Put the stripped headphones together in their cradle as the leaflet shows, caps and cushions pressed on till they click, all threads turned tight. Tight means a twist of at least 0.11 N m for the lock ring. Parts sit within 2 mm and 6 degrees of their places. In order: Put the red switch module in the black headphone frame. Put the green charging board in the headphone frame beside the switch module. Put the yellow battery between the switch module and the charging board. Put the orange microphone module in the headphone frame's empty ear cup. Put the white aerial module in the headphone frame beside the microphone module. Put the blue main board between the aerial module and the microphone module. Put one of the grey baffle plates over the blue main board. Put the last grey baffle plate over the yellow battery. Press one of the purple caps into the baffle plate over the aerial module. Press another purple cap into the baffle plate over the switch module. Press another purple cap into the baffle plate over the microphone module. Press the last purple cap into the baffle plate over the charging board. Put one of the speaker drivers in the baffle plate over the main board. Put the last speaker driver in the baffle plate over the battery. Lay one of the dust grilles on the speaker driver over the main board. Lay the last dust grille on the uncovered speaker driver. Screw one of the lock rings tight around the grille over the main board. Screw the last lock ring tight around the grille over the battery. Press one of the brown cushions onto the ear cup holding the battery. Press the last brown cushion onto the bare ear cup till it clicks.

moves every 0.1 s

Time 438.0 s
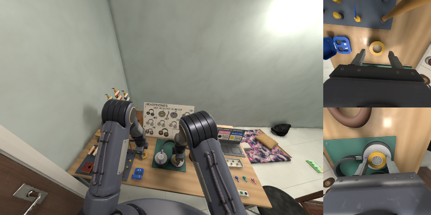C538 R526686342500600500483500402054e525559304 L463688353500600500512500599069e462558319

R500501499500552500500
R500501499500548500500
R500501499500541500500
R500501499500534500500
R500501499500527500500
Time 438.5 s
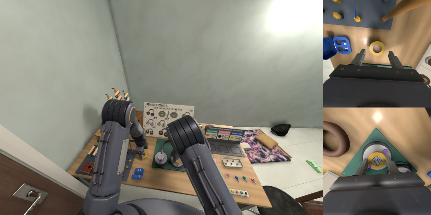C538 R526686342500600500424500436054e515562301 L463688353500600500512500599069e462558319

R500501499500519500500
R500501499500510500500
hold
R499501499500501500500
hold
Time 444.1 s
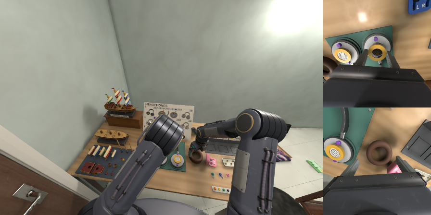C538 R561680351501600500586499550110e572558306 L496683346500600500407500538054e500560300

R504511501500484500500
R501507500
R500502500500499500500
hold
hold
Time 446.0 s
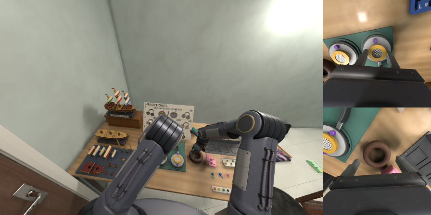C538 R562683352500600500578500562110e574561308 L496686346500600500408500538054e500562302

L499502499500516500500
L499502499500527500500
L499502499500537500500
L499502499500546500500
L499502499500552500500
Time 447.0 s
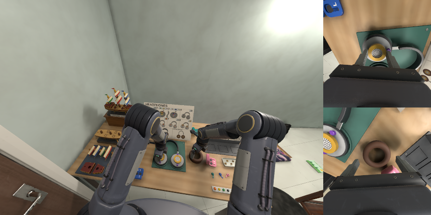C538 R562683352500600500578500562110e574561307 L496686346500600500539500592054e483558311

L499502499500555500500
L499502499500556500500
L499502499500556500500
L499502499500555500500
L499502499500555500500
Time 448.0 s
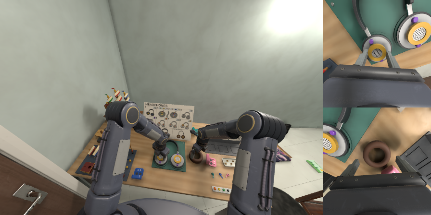C538 R562683352500600500578500562110e574561307 L496686346500600500578500437054e464560321

L499502499500555500500
L499502499500555500500
L499502499500556500500
L499502499500555500500
L499502499500555500500
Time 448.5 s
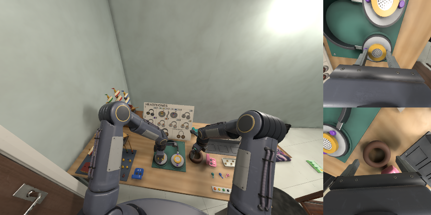C538 R562683352500600500578500562110e574561307 L496686346500600500483500401054e454564325

L499502499500555500500
L499502499500556500500
L498502499500555500500
L498502499500555500500
L498502499500555500500e483516508
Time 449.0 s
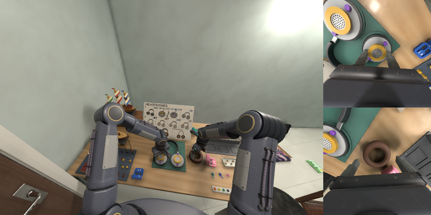C538 R562683352500600500578500562110e574561307 L496686346500600500409500459054e446570328

L499502499500555500500
L499502499500555500500
L499502499500555500500
L499502499500547500500
L499502499500536500500
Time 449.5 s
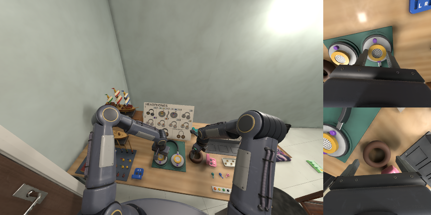C538 R562683352500600500578500562110e574561307 L496686346500600500411500545054e440575331

L499502499500522500500
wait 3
L499501499
L499500499500500500510
L499500499500500500509
hold
hold
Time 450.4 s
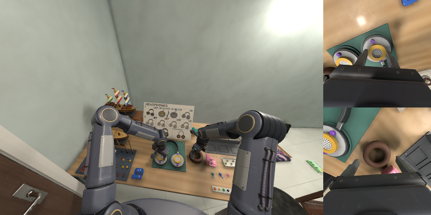C538 R562683352500600500578500562110e574561307 L496686346500600500417500556054e438576331

hold
hold
L500499499500497500500
L500499499500483500500
L500499500500467500500
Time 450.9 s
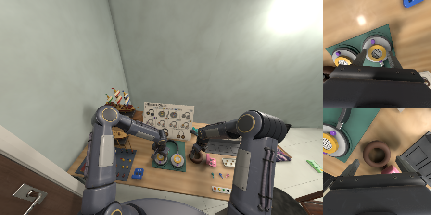C538 R562683352500600500578500562110e574561307 L496686345500600500415500553063e439576331

L500499500500453500500
L500499499500445500500e510492497
L500500499500443500500
L500500499500441500500
L500499499500441501500
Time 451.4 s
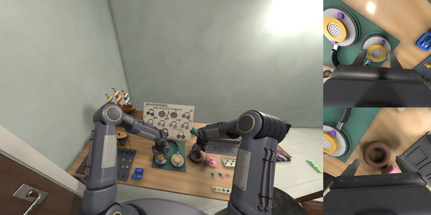C538 R562683352500600500578500562110e574561307 L496686346500600500409500458063e445571329

L500499499500441500500
L500499499500442500500
L499499499500442500500
L500499499500441501500
L500500499500441501500
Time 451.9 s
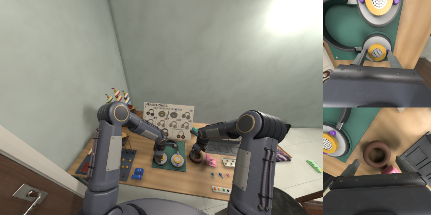C538 R562683352500600500578500562110e574561307 L496686346500600500492500400063e454564325

L500500499500441500500
L499499499500441500500
L500499499500442500500
L500499499500441500500
L500500499500441500500
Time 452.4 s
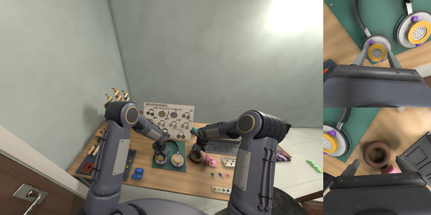C538 R562683352500600500578500562110e574561307 L496686346500600500577500436063e464560321

L499500499500441500500e518497492
L500500499500442500500
L499499499500441500500
L500499499500441500500
L500499499500441500500
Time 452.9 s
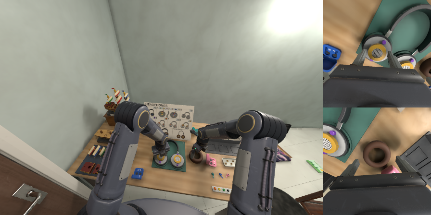C538 R562683352500600500578500562110e574561307 L496686346500600500590500544063e475558315

L500500499500441500500
L499500499500442500500
L499499499500441500500
L499499499500442500500
L500500499500442500500e520504491
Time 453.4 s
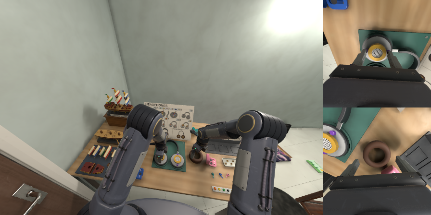C538 R562683352500600500578500562110e574561307 L496686346500600500506500600063e486558310

L500500499500441500500
L499499499500441500500
L499499499500442500500
L500499499500448500500
L500500500500458500487
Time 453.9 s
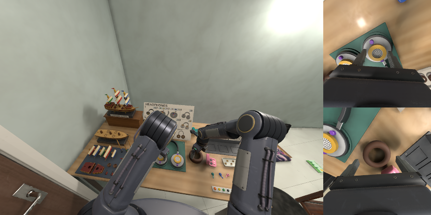C538 R562683352500600500578500562110e574561307 L496686346500600500418500557063e497561304

L499500500500475500500
L499499499500491500500
hold
hold
hold
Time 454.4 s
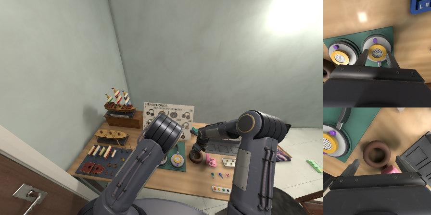C538 R562683352500600500578500562110e574561307 L496686346500600500407500537053e500562302

L499500499500514500500
L499501499500528500500
L499501499500542500500
L499501499500551500500
L499501499500556500500
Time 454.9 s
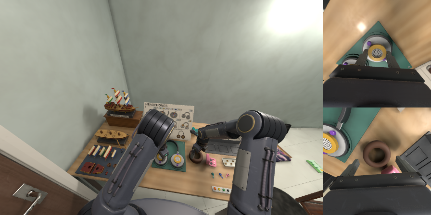C538 R562683352500600500578500562110e574561307 L496686346500600500448500585053e494560306

L499501499500557500500
L499501499500557500500e476497515
L499501499500557500500
L499501499500557499500
L499501499500558499500
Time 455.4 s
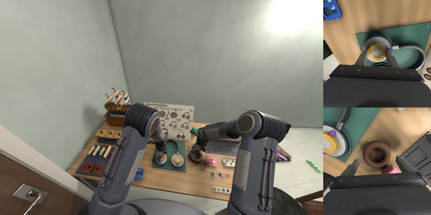C538 R562683352500600500578500562110e574561307 L496687346500600500545500589053e483558312

L499501500500558500500
L499501500500557500500
L499501499500557500500
L499501499500557500500
L499501499500557500500
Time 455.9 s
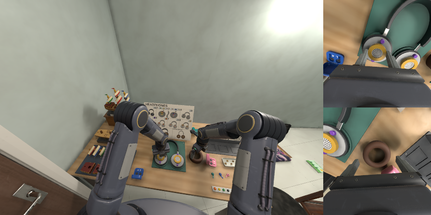C538 R562683352500600500578500562110e574561307 L496687346500600500600500510053e473559317

L499501499500558500500
L499501499500557500500
L500501499500557500500
L500501499500556500500
L499501499500557500500
